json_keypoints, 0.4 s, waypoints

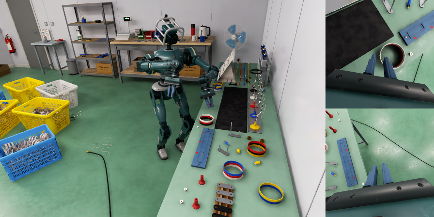R 630 -286 274, 30 -40 -87, -77 -64 2, 15. L 641 43 107, 50 1 -87, 3 -100 1, 22. Base. Camera 1835 -843 887, -82 33 -47, 41 91 -6
{"right": {"points": [593.3, -238.7, 378.4, 643.2, -275.0, 274.0, 616.4, -297.4, 274.9]}, "left": {"points": [581.0, 41.6, 211.3, 641.4, 22.0, 107.3, 639.9, 64.0, 107.1]}, "base": [0.0, 0.0, 0.000]}

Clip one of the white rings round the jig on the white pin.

{"right": {"points": [593.3, -238.6, 378.5, 643.1, -274.9, 274.1, 616.3, -297.2, 274.9]}, "left": {"points": [609.0, 37.0, 148.1, 670.2, 17.7, 44.6, 668.7, 59.7, 44.4]}, "base": [0.0, 0.2, 0.000]}
